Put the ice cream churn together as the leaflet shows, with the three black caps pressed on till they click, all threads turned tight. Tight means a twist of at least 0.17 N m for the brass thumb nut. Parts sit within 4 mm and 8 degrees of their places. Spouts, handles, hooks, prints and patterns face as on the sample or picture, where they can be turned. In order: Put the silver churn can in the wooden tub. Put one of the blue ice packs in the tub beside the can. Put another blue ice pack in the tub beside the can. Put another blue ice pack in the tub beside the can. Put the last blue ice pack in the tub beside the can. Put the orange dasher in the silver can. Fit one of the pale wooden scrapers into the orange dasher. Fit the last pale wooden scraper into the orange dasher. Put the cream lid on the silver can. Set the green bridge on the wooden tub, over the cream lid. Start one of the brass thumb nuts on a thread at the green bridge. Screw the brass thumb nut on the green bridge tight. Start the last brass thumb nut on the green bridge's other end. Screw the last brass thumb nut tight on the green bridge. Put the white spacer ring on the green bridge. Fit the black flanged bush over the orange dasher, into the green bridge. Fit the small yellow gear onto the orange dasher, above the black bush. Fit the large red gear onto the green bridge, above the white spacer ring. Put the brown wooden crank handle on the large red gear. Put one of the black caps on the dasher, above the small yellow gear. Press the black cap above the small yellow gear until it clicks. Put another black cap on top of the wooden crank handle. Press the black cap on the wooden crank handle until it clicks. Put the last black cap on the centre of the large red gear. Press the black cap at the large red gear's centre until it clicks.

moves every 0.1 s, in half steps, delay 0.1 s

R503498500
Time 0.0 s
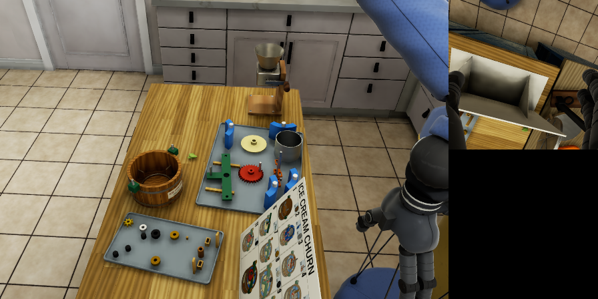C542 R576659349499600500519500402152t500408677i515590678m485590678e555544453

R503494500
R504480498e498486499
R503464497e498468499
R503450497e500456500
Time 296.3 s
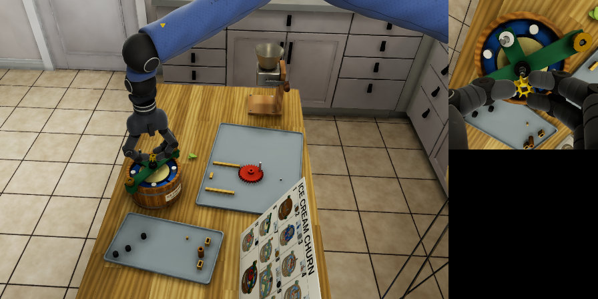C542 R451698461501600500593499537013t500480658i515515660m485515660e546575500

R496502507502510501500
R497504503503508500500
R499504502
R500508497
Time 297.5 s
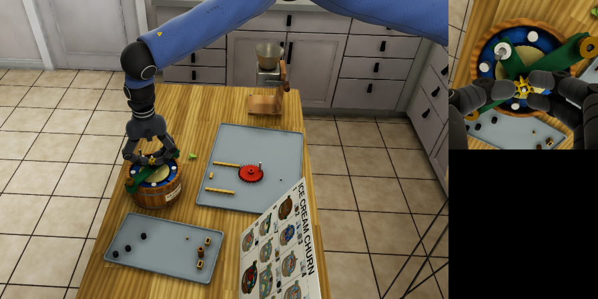C542 R449704463501600501595499530013t500480658i515515660m485515660e545580499

hold
hold
R503496497500490500500
R503496497500482500500
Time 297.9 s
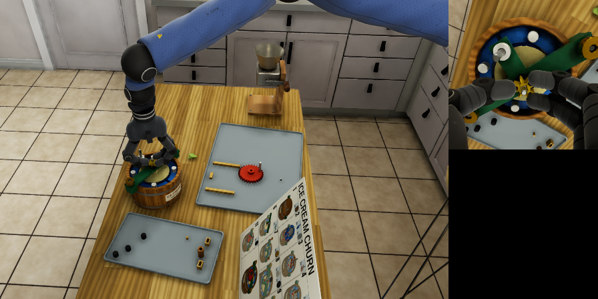C542 R449705463501600501595499530013t500480658i515515660m485515660e545581499

R501496496500478500500
R503496497500478500500
R503496497500478500500
R501496498500478500500
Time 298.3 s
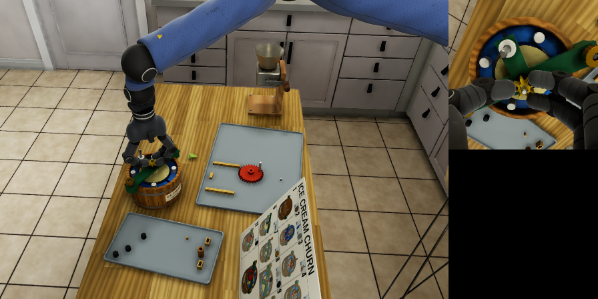C542 R449705463501600501590499544013t500480658i515515660m485515660e545579498

R501496498500478500500
R503496497500482500500
R503496497500500500500
R501496498500518500500
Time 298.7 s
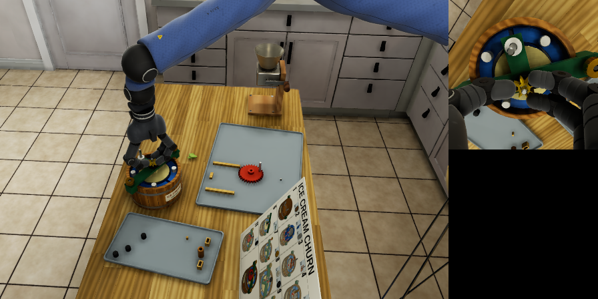C542 R449705463501600501582498557013t500480658i515515660m485515660e545578498

R501498498500516500500
R503498497
hold
hold
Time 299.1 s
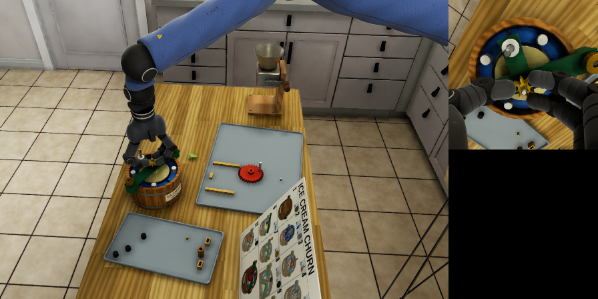C542 R449705463501600501587498550013t500480658i515515660m485515660e545579498

Rt500503499i500497499m500497499
Rt500501500i500499500m500499500
Rt500498500i500502500m500502500
Rt500497500i500503500m500503500
Rt500496499i500504499m500504499
